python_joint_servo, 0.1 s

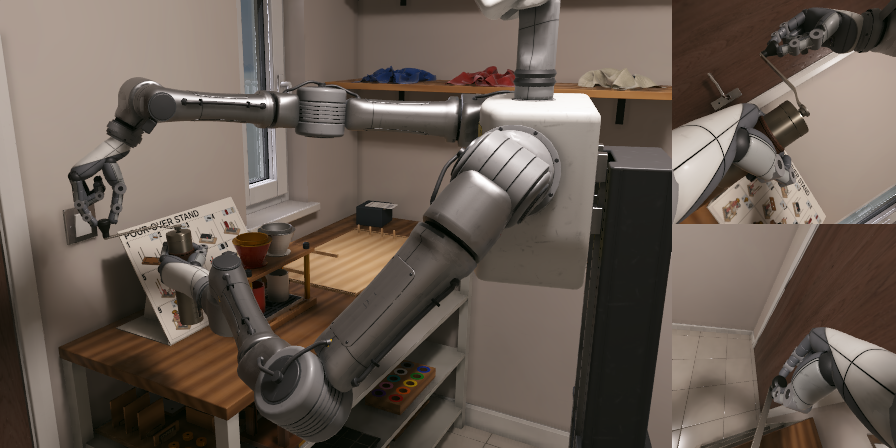R joints 96 9 -66 43 84 -63 14, 798 151 1254, -10 2 -99, 76 65 -7, 8, tips 16 34 134, 17 66 135, 8 49 68, -11 46 60. L joints 33 31 -39 100 138 17 -4, 716 0 1163, 33 -93 18, -93 -35 -8, 0, tips 18 -41 121, 22 -46 100, 6 -33 92, -9 -28 80. Torso joints 893. Base. Camera 35 1105 1564, 30 -91 -27, -95 -31 -1
right.servo_j([1.672, 0.153, -1.151, 0.743, 1.467, -1.098, 0.243])
right.gripper.move(0.008)
right.move_thumb(0.016, 0.034, 0.134)
right.move_index(0.017, 0.066, 0.135)
right.move_middle(0.008, 0.049, 0.068)
right.move_ring(-0.011, 0.046, 0.060)
left.servo_j([0.575, 0.537, -0.683, 1.740, 2.414, 0.292, -0.069])
left.gripper.move(0.000)
left.move_thumb(0.018, -0.041, 0.121)
left.move_index(0.022, -0.046, 0.100)
left.move_middle(0.006, -0.033, 0.092)
left.move_ring(-0.009, -0.028, 0.080)
torso.move(0.893)
base.move(0.000, 0.000, 0.000)

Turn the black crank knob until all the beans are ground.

right.servo_j([1.650, 0.191, -1.101, 0.618, 1.500, -1.105, 0.056])
right.gripper.move(0.000)
right.move_thumb(0.021, 0.052, 0.128)
right.move_index(0.019, 0.051, 0.130)
right.move_middle(0.007, 0.049, 0.068)
right.move_ring(-0.011, 0.045, 0.061)
left.servo_j([0.584, 0.544, -0.698, 1.748, 2.420, 0.315, -0.088])
left.move_thumb(0.027, -0.085, 0.099)
left.move_index(0.022, -0.047, 0.057)
left.move_middle(0.005, -0.044, 0.057)
left.move_ring(-0.009, -0.045, 0.051)
base.move(0.000, 0.000, -0.001)
